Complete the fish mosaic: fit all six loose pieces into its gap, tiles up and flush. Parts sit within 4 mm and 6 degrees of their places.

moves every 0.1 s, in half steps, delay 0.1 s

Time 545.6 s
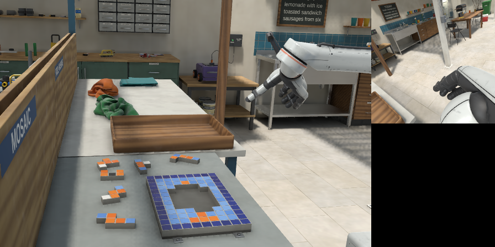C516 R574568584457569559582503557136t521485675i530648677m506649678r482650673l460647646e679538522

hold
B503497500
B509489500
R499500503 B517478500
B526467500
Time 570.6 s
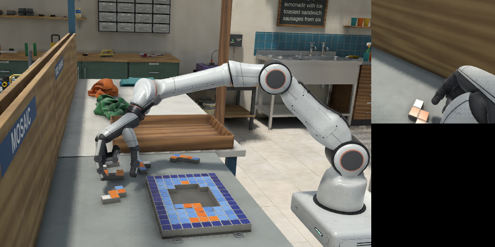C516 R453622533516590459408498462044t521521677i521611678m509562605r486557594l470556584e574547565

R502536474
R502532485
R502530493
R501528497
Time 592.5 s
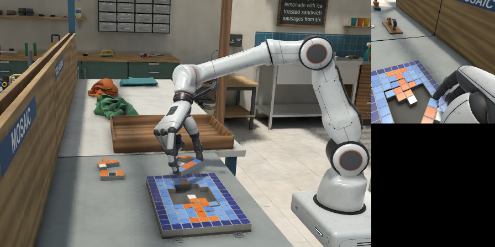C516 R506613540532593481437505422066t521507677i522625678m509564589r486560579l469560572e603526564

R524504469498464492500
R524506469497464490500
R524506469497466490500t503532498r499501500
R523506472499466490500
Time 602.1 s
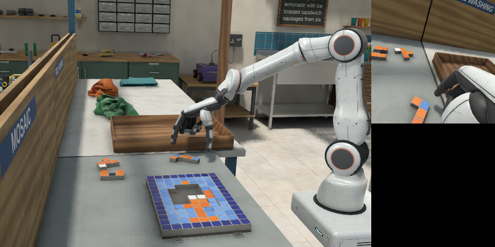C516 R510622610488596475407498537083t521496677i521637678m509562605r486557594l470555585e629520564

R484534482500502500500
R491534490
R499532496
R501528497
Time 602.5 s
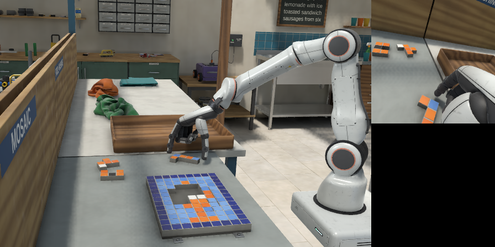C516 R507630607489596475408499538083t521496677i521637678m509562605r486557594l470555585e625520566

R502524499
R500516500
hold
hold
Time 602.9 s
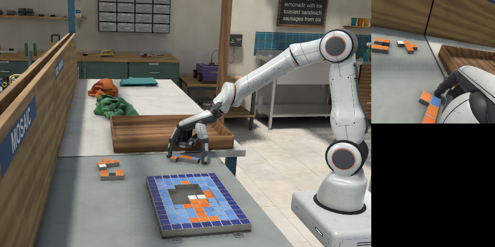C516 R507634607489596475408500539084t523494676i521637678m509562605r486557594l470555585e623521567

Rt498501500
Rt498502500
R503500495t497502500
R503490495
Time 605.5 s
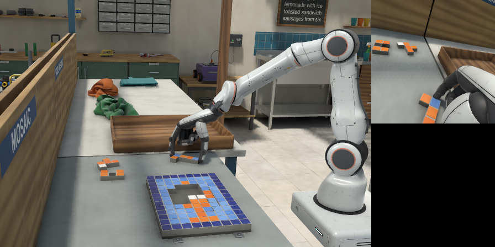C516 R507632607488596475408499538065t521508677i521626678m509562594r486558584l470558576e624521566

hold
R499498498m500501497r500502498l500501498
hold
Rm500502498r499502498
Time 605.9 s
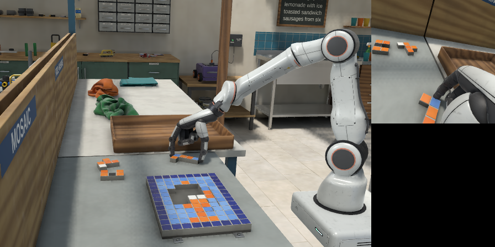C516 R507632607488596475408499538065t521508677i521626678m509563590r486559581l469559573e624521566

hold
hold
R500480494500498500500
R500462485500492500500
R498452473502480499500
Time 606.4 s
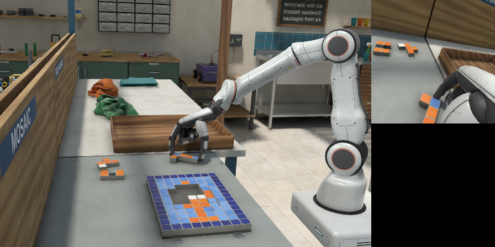C516 R507629606489596475407499537066t521508677i521626678m509564589r486560580l469559572e624521566

R494456462501468497500
R493462456501464497500
R494470454501462497500
R493476450499462498500
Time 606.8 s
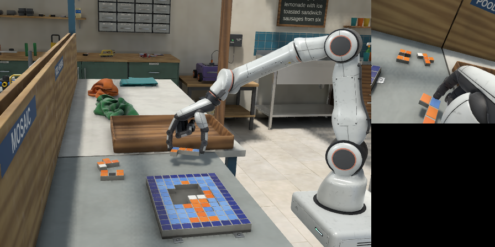C516 R506621597496597475401500515066t521508677i521626678m509564589r486560580l469559572e625520565

R490478449499464498500
R491482446499464498500
R491484446499462498500
R491486446499462498500
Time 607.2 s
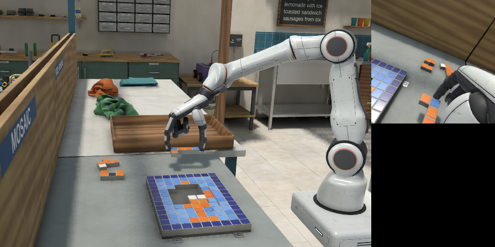C516 R505617586504597476401501487066t521508677i521626678m509564589r486560580l469559572e622521566

R491488446501464497500
R493490445501464497500
R493490444499464498500
R493492444499464498500
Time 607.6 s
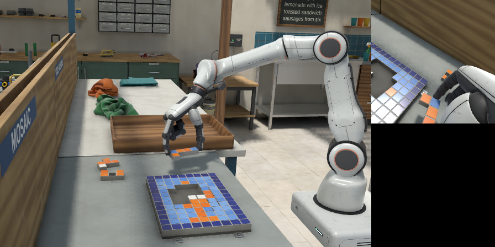C516 R503614576511597480407503463066t521508677i521626678m509564589r486560580l469559572e617522566

R493492444500464500500
R493494444500464500500
R493494445502464499500
R493496444502464499500
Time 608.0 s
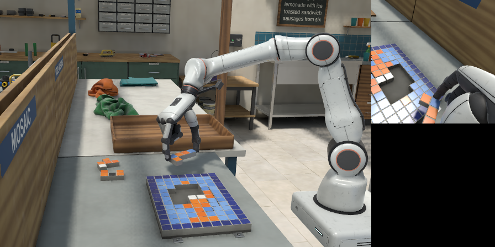C516 R502613562517597486423505436066t521508677i521626678m509564589r486560580l469559572e610524566

R493496444500464500500
R493498445500464500500
R493498444500464500500
R495500443502464499500
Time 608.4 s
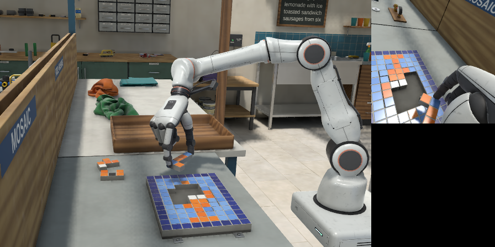C516 R500613552520598493441506419066t521508677i521626678m509564589r486560580l469559572e602527565

R495502445502464499500
R495502443500464500500
R495502443500466500500
R495504445503466501500
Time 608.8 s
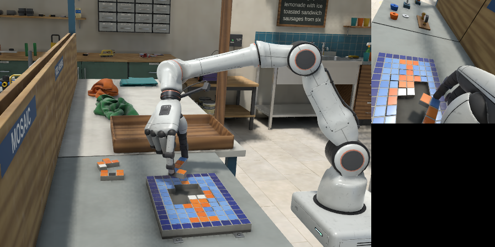C516 R499614538521598501469507405066t521508677i521626678m509564589r486560580l469559572e594531562

R495506445503464501500
R495508445500464500500
R496512447500464500500
R497518451501464502500
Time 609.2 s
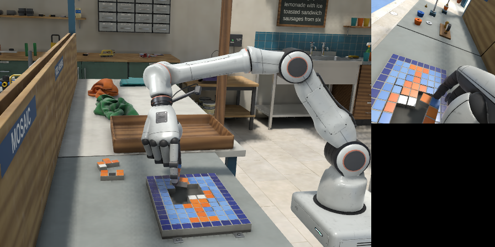C516 R497616526519598508497509400066t521508677i521626678m509564589r486560580l469559572e585536557

R496522455501466502500
R499520469501474502500
R500516485500484500500
R501508496
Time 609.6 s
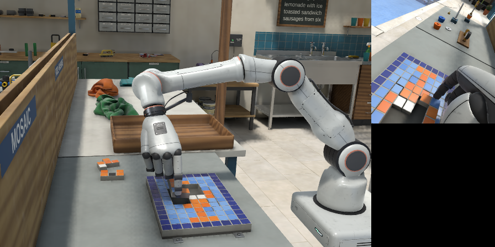C516 R496620518515598513519510402066t521508677i521626678m509564589r486560580l469559572e578542551

hold
R503498501
hold
R503500501
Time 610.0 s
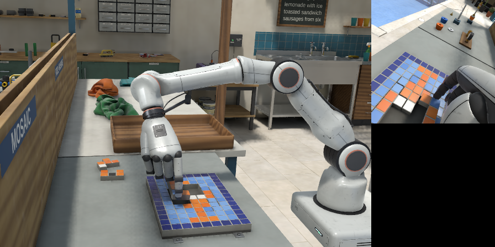C516 R496621517515598513521510403066t521508677i521626678m509564589r486560580l469559572e577543551

R503508501
R503516501498500501500
R504512501
R506504500
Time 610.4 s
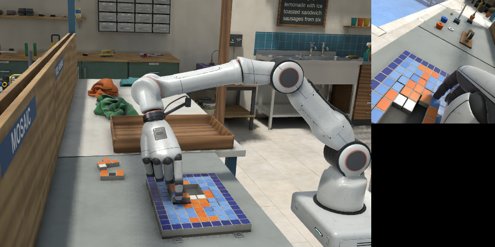C516 R497624517515598513521509403066t521508677i521626678m509564589r486560580l469559572e577543551

R509498495
R511498495
R504500499497500497500
R497504503493500492500
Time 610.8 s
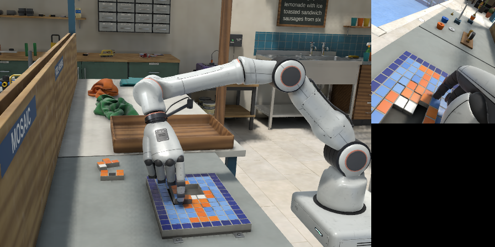C516 R498624516515598512521509403066t520507677i521626678m509564589r486560580l469559572e578542551

R495508504493500490500
R495508506493500490500
R495508506492500488500
R497508505495500489500
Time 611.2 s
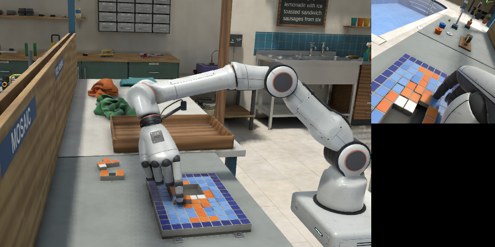C516 R497626517523597507521502402066t520507677i521626678m509564589r486560580l469559572e574547552

R499506503496500493500
hold
hold
Rt502524499i502476500
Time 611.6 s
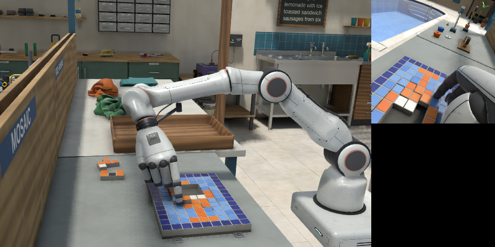C516 R497627517527596505521499402066t521507677i521626678m509564589r486560580l469559572e570551552

Rt501508500i501492500
Rt500499500i500501500
Rt500499500
Rt500498500i500501500
Rt500498500i500502500
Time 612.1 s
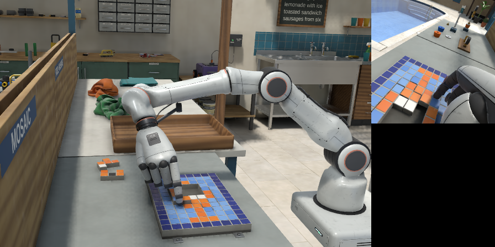C516 R497627517527596505521499402069t521505677i521628678m509564589r486560580l469559572e570551552

Rt500495500i500505500m500499503r500499502l500499502
Rt500488500i500510500m500499508r501496504l500500504
Rt500488499i500507500m500499508r500498508l501497507
Rm500500509r500499506l501499504
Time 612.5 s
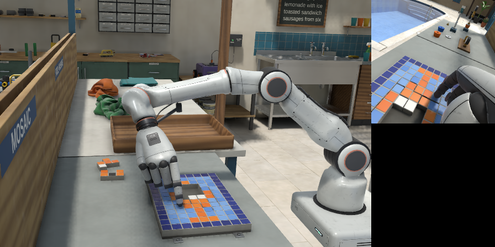C516 R497627517527596505521499402078t521499677i521634678m509563592r486559582l468559575e570551552

Rt500501500m500499508r500500504l501498506
Rm500499507r500500503l501498504
Rt500503501r500500503l501498504
Rr500500503l500500502
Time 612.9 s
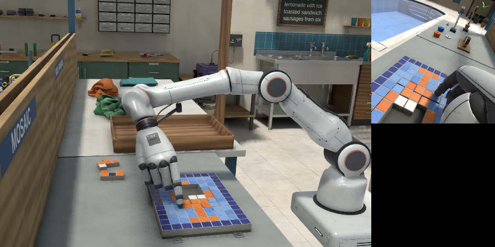C516 R497627517527596505521499402084t521494676i521638678m509562604r486557589l469556582e570551552

Rr500500503l500500502
Rr500500503
hold
R503498501
R503498503
hold
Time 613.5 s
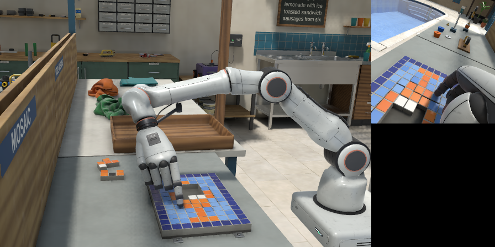C516 R497627517527596505521499402083t521495677i521638678m509562605r486557594l469555585e570551552

hold
hold
R499490504500508500500
R497480509502518499500t500502500i500496501
R491476519499526498500t500508500i500490501
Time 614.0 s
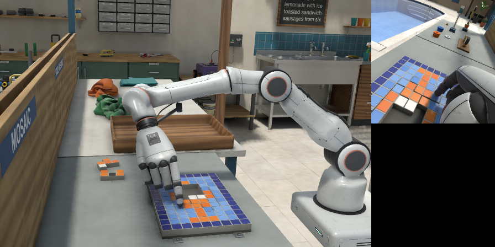C516 R497627517527596504519499402083t521495677i521638678m509562605r486557594l469555585e570551553

R485476526499534498500t500511500i500488500
R481480533499536498500t500510500i500490500
R479482534500536500500t500510500i500491500
R480486536500536500500t500510500i500489500
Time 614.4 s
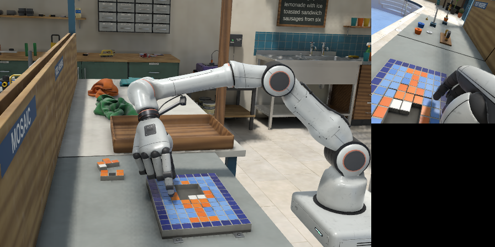C516 R493622522530595498496499400066t522506677i521625678m509562605r486557594l469555585e574547557

R480488536500536500500t500510500i500490500
R480488536498536501500t500509500i500496500
R480490536498536501500t500500499i500498500
R480492536499536498500t500509499i501488499m500500498r500500498l501501498
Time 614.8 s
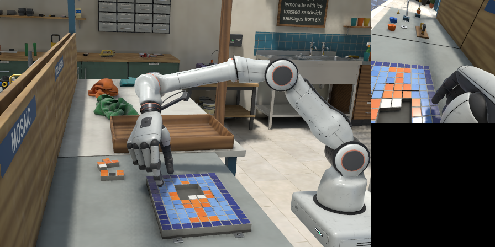C516 R488619529529595489468499405047t521519677i521613678m509562605r486557594l469555585e577543562

R480492536499536498500t500502500i500498500m500500501r499500500l501500500
R480494538500536500500t500509500i500493499m500500499r500500499l500500499
R480494536498536501500t500498500i500505500m500500501r500500501l500500501
R480494536498536501500i500504500
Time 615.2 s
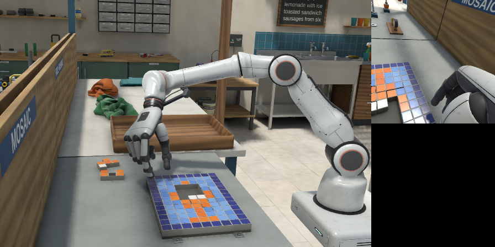C516 R484618536528594482446499416040t522523676i521608678m509562605r486557593l470555584e581540565

R480496536500536500500
R482494535501536502500
R482494535501536502500
R481496533498536501500
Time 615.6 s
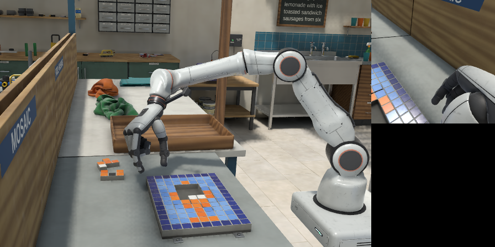C516 R478617544522594472423499436043t521522676i521611678m509562605r486557594l470556585e586537567

R480498536498536501500
R482498535500536500500
R481496533500536500500
R481498533499536503500
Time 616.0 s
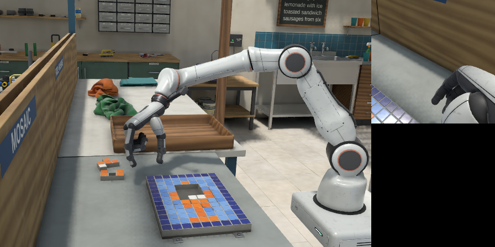C516 R473617551514593466409499460043t521522676i521611678m509562605r486557594l470556585e590534568

R481496533499536503500
R483498533500536500500
R481498533500536500500
R480498531501536502500
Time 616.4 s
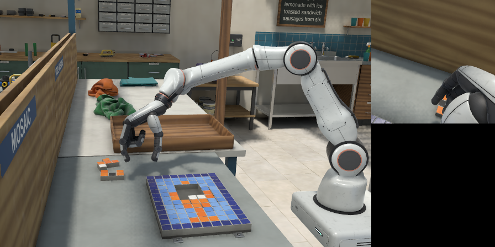C516 R467617559505592462401499486043t521521676i521611678m509562605r486557594l470556585e594532568

R482500531501536502500
R482500531499536503500
R480500531498536501500
R480502531500536500500
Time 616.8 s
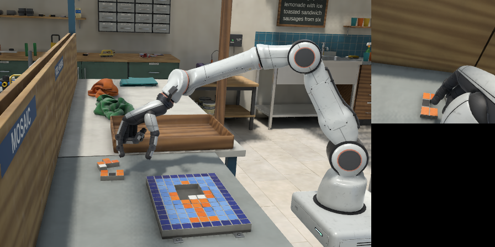C516 R462617566493591460401499514043t521521676i521611678m509562605r486557594l470556585e597530567

R480502529503536501500
R482500529501536502500
R482500529501536502500
R480502529501536502500
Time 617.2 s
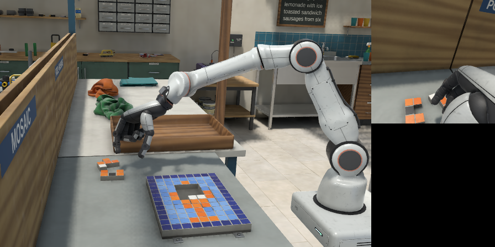C516 R457617572484591462407499538043t521521676i521611678m509562605r486557594l470556585e597530566

R479504527501536502500
R480504529501536502500
R480504529501536502500
R477504528501536502500
